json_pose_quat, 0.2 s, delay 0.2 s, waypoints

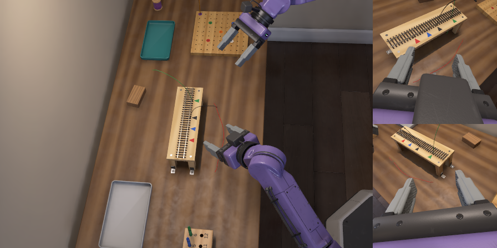R 634 -307 159, 61 59 -53, 71 -70 6, 70. L 646 -40 126, 61 -60 -52, -70 -71 0, 70. Camera 557 600 1281, 14 -50 -85, -99 -12 -9
{"right": {"position": [0.634, -0.307, 0.159], "rotation": [0.165, -0.800, -0.352, -0.456], "gripper": 0.070}, "left": {"position": [0.646, -0.040, 0.126], "rotation": [0.184, 0.806, -0.332, 0.454], "gripper": 0.070}}

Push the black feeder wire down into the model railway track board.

{"right": {"rotation": [0.164, -0.805, -0.348, -0.452]}, "left": {"position": [0.632, -0.027, 0.122], "rotation": [0.181, 0.814, -0.338, 0.437]}}
